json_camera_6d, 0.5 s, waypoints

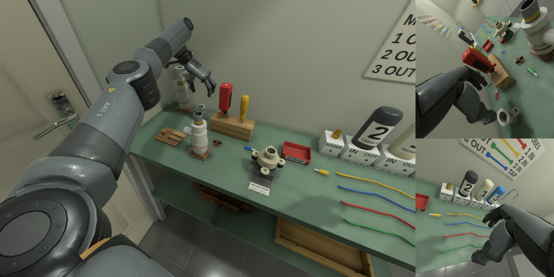R 442 80 287, 0 75 66, 85 -34 39, 74, tips 17 1 123, 28 92 125, 6 92 124, -13 40 67. L -28 -214 721, 8 58 81, -93 -25 27, 63, tips 16 -7 123, 27 -87 125, 6 -86 125, -13 -40 67. Base. Camera 482, 0 -75 -66
{"right": {"position": [0.442, 0.080, 0.287], "rotation": [-0.523, -0.566, 0.637, 0.852, -0.343, 0.395], "gripper": 0.074, "thumb": [0.017, 0.001, 0.123], "index": [0.028, 0.092, 0.125], "middle": [0.006, 0.092, 0.124], "ring": [-0.013, 0.040, 0.067]}, "left": {"position": [-0.028, -0.214, 0.721], "rotation": [-0.359, 0.772, -0.525, -0.930, -0.250, 0.268], "gripper": 0.063, "thumb": [0.016, -0.007, 0.123], "index": [0.027, -0.087, 0.125], "middle": [0.006, -0.086, 0.125], "ring": [-0.013, -0.040, 0.067]}, "base": [0.000, 0.000, 0.000]}

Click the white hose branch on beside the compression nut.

{"right": {"position": [0.441, 0.080, 0.286], "rotation": [-0.523, -0.565, 0.638, 0.852, -0.344, 0.394], "gripper": 0.074, "thumb": [0.017, 0.002, 0.123], "index": [0.028, 0.092, 0.125], "middle": [0.006, 0.091, 0.124], "ring": [-0.013, 0.040, 0.066]}, "left": {"position": [-0.027, -0.191, 0.801], "rotation": [0.046, 0.869, -0.493, -0.999, 0.028, -0.044], "gripper": 0.063, "thumb": [0.016, -0.007, 0.123], "index": [0.027, -0.087, 0.125], "middle": [0.006, -0.087, 0.125], "ring": [-0.013, -0.040, 0.067]}, "base": [0.000, 0.000, 0.000]}
